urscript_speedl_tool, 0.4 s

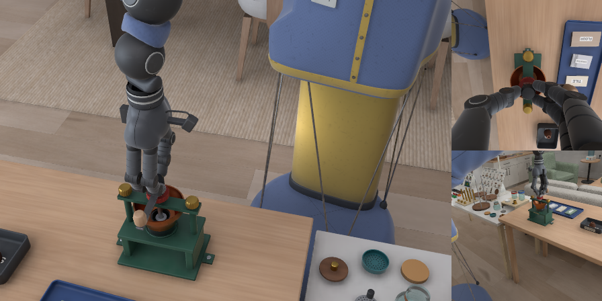R -132 705 714, 1 100 0, -30 1 -95, 19, tips 0 -21 176, 15 20 177, -15 21 177. Camera 925, 0 67 74, 100 0 0

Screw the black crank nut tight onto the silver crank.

speedl(in_tool([-0.003, 0.000, -0.001, 0.01, 0.00, -0.54]), a=5)
rq_move(211)
set_thumb([0.000, -0.018, 0.003])
set_index([0.000, 0.014, 0.003])
set_middle([0.000, 0.014, 0.003])
